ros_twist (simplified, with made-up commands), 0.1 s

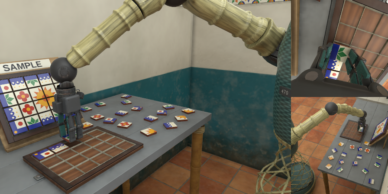R 931 -101 56, 0 0 -100, -72 70 0, 49. Base. Camera 722 671 410, -8 -96 -28, -100 9 -1

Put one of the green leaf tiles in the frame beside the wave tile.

twist: {linear: {x: 0.002, y: 0.004, z: -0.043}, angular: {x: 0.00, y: 0.00, z: 0.00}}
gripper: {position: 0.041}
cmd_vel: {linear: {x: 0.000, y: 0.000}, angular: {z: 0.00}}
